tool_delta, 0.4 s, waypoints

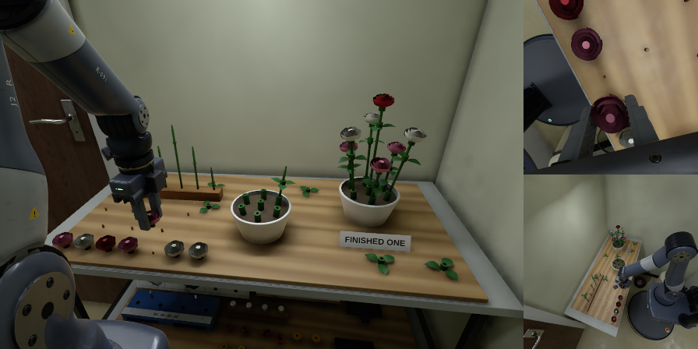R -251 366 494, -1 100 0, 26 0 96, 34. Base. Camera 477, -2 48 88, 100 4 0

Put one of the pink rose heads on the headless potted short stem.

R394568423507508506498 B500500500
